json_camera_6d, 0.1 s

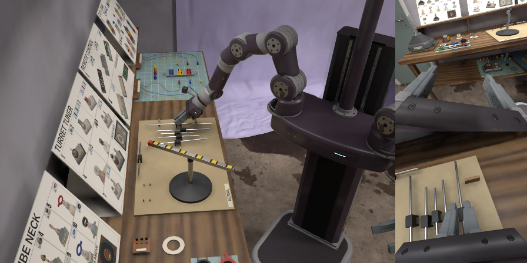R -89 -49 1771, -72 58 39, -4 -59 80, 15. L 560 322 1180, -97 24 4, -3 -28 96, 94. Base. Camera 1075, 1 -80 -60
{"right": {"position": [-0.089, -0.049, 1.771], "rotation": [-0.696, -0.562, -0.447, -0.036, -0.594, 0.803], "gripper": 0.015}, "left": {"position": [0.560, 0.322, 1.180], "rotation": [-0.237, -0.932, -0.276, -0.031, -0.276, 0.961], "gripper": 0.094}, "base": [0.000, 0.000, 0.000]}

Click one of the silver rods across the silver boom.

{"right": {"position": [-0.084, -0.070, 1.746], "rotation": [-0.694, -0.536, -0.482, -0.098, -0.592, 0.800], "gripper": 0.000}, "left": {"position": [0.560, 0.322, 1.180], "rotation": [-0.237, -0.932, -0.276, -0.031, -0.277, 0.960], "gripper": 0.094}, "base": [0.000, 0.000, 0.000]}
